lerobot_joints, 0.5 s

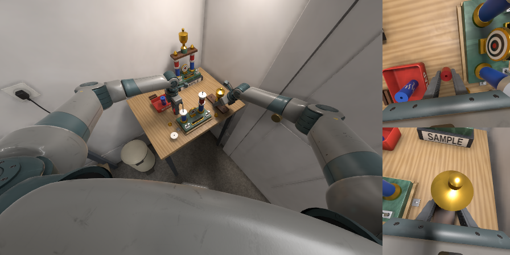R joints 64 24 -91 68 69 -39 4, 771 -69 19, 37 38 -85, 71 -70 0, 57. L joints 62 33 -82 82 67 -80 5, 644 212 25, -1 0 -100, -71 -71 0, 33. Torso joints 820. Base. Camera 124 12 729, 50 9 -86, 17 -99 0
{"right_j1.pos": 64.2, "right_j2.pos": 23.6, "right_j3.pos": -90.5, "right_j4.pos": 68.3, "right_j5.pos": 69.2, "right_j6.pos": -39.2, "right_j7.pos": 3.6, "right_grip.pos": 45, "left_j1.pos": 61.9, "left_j2.pos": 32.7, "left_j3.pos": -82.1, "left_j4.pos": 82.3, "left_j5.pos": 67.5, "left_j6.pos": -79.7, "left_j7.pos": 5.2, "left_grip.pos": 26, "t1.pos": 819.8, "forward.pos": 0.0, "left.pos": 0.0, "turn_left.pos": 0.0}

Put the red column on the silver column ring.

{"right_j1.pos": 64.2, "right_j2.pos": 23.7, "right_j3.pos": -90.5, "right_j4.pos": 68.5, "right_j5.pos": 69.1, "right_j6.pos": -39.2, "right_j7.pos": 3.7, "right_grip.pos": 37, "left_j1.pos": 67.7, "left_j2.pos": 35.1, "left_j3.pos": -80.1, "left_j4.pos": 93.4, "left_j5.pos": 71.7, "left_j6.pos": -87.9, "left_j7.pos": 6.7, "left_grip.pos": 18, "t1.pos": 820.1, "forward.pos": 0.0, "left.pos": -0.1, "turn_left.pos": 0.0}
